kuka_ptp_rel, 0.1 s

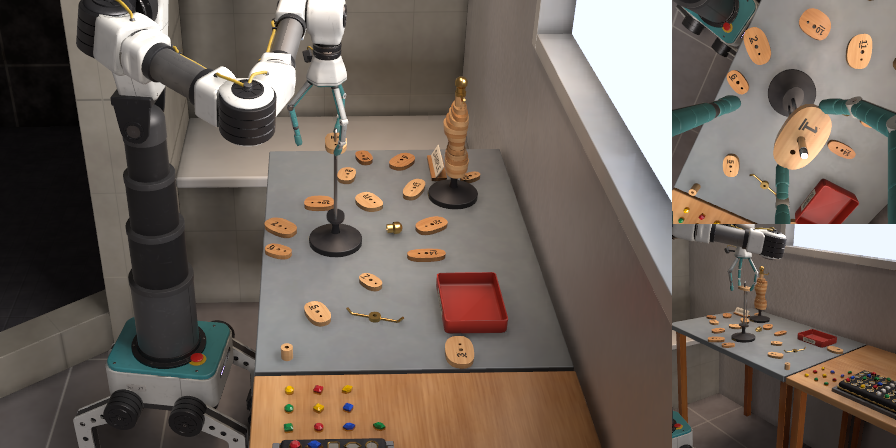R joints 78 36 -79 129 86 -98 82, 433 -53 269, -2 1 -100, 99 17 -2, 90, tips 0 -58 200, 42 23 200, -42 22 200. Torso joints 481. Base. Camera 720 -1942 1285, -12 83 -54, 99 14 0

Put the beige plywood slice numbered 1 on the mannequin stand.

PTP_REL {A1 -1.67, A2 0.78, A3 -1.39, A4 1.39, A5 -4.14, A6 1.36, A7 0.42}
GRIP(74.5)
